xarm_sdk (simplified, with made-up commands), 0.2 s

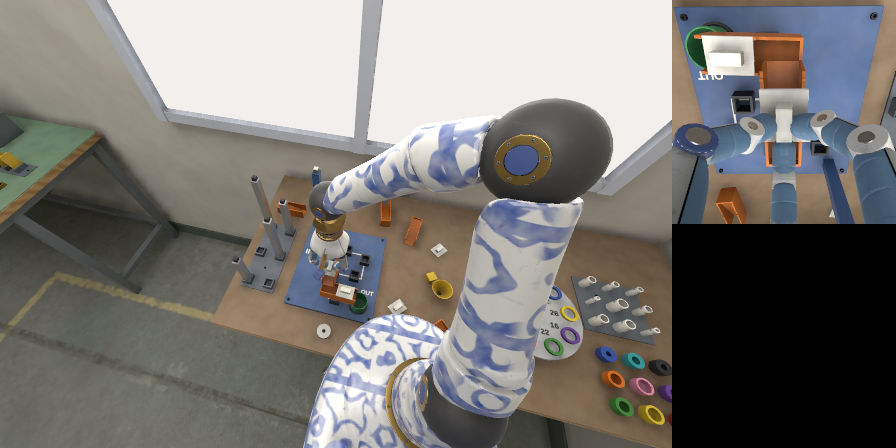R 318 257 174, 0 0 -100, 51 86 -1, 11, tips 0 -14 146, 12 7 145, -11 6 145. Base. Camera 10 168 815, 55 13 -82, 24 -97 0
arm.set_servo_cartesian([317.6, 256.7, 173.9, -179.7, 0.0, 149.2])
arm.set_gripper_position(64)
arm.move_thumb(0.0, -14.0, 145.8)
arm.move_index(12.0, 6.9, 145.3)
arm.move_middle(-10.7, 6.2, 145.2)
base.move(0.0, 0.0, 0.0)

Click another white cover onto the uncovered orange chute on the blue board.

arm.set_servo_cartesian([318.1, 257.0, 173.2, -179.7, 0.0, 149.3])
arm.set_gripper_position(0)
arm.move_thumb(0.0, -10.0, 143.8)
arm.move_index(6.0, 3.0, 142.3)
arm.move_middle(-5.6, 4.0, 143.0)
base.move(0.0, -0.3, 0.0)
